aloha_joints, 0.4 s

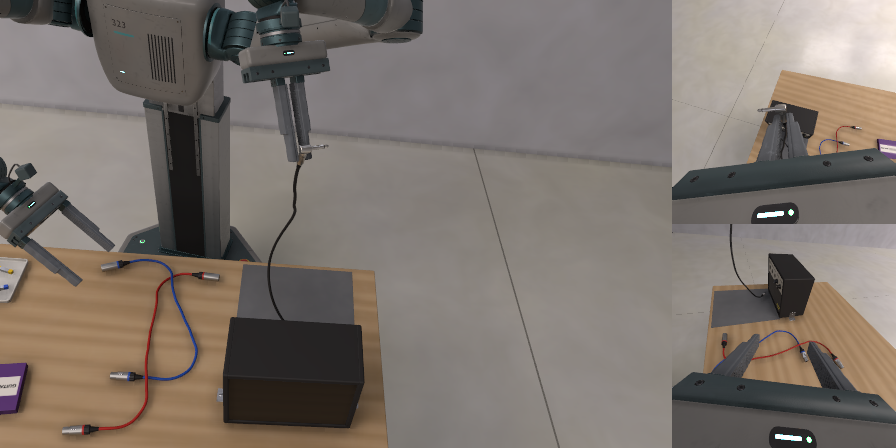R joints 116 13 -144 98 -116 -19 42, 655 88 220, 17 81 -56, 98 -20 0, 90. L joints 145 55 -113 99 -93 97 69, 618 471 569, 50 34 -80, 57 -82 1, 11. Torso joints 774. Camera 1343 579 1159, -71 -3 -71, -17 98 13
[2.534, 0.964, -1.973, 1.720, -1.623, 1.696, 1.203, 0.08, 2.030, 0.227, -2.521, 1.716, -2.025, -0.330, 0.736, 0.70, 0.774]

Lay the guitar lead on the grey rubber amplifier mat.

[2.480, 1.152, -2.020, 2.027, -1.711, 1.566, 1.234, 0.00, 2.032, 0.227, -2.523, 1.717, -2.025, -0.331, 0.737, 0.70, 0.772]
